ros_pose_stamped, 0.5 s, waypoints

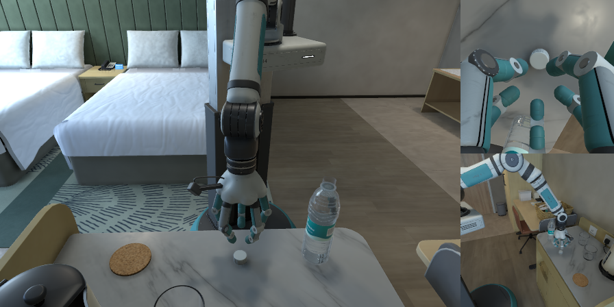R 612 -344 898, 12 -4 -99, -43 90 -9, 43, tips 0 -30 146, 28 -9 146, 17 23 146, -17 23 146, -28 -9 146. Camera 1043 -572 1362, -79 37 -48, 42 91 0
pose: {position: {x: 0.6125, y: -0.3438, z: 0.8980}, orientation: {x: -0.221, y: 0.973, z: -0.035, w: 0.056}}
gripper: {position: 0.0427}
thumb: {thumb_x: 0.0000, thumb_y: -0.0300, thumb_z: 0.1461}
index: {index_x: 0.0281, index_y: -0.0092, index_z: 0.1457}
middle: {middle_x: 0.0172, middle_y: 0.0234, middle_z: 0.1461}
ring: {ring_x: -0.0172, ring_y: 0.0234, ring_z: 0.1461}
little: {little_x: -0.0282, little_y: -0.0092, little_z: 0.1457}

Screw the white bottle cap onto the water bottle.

pose: {position: {x: 0.6225, y: -0.3498, z: 0.8342}, orientation: {x: -0.363, y: 0.932, z: 0.000, w: 0.000}}
gripper: {position: 0.0455}
thumb: {thumb_x: 0.0000, thumb_y: -0.0305, thumb_z: 0.1467}
index: {index_x: 0.0299, index_y: -0.0098, index_z: 0.1464}
middle: {middle_x: 0.0180, middle_y: 0.0252, middle_z: 0.1467}
ring: {ring_x: -0.0180, ring_y: 0.0252, ring_z: 0.1467}
little: {little_x: -0.0299, little_y: -0.0098, little_z: 0.1464}
